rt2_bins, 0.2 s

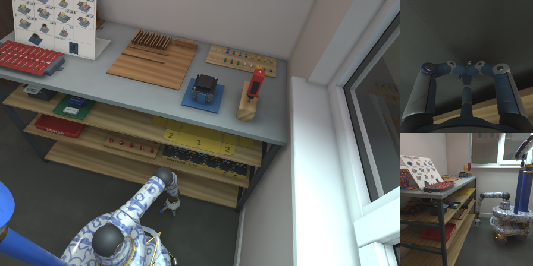R 460 -140 43, 1 0 -100, 89 45 0, 1, tips 0 -10 132, 6 4 132, -6 5 133. Base. Camera -126 -290 1628, 63 6 -78, 22 -97 10

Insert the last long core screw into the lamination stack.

0 120 128 159 129 127 126 255 128 128 128 128 128 128 128 128 128 128 128 128
